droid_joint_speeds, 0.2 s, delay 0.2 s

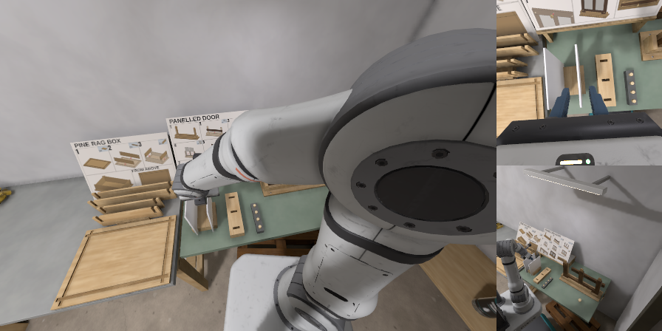R joints -60 4 133 -35 30 75, 321 330 259, 40 13 -91, 25 -97 -3, 34. Torso joints 535. Base. Camera 3 155 766, 68 4 -73, 6 -100 0

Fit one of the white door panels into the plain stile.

[0.11, 0.33, -0.02, -0.35, -0.30, 0.30, 0.69, 0.000, 0.000, 0.000, 0.00]
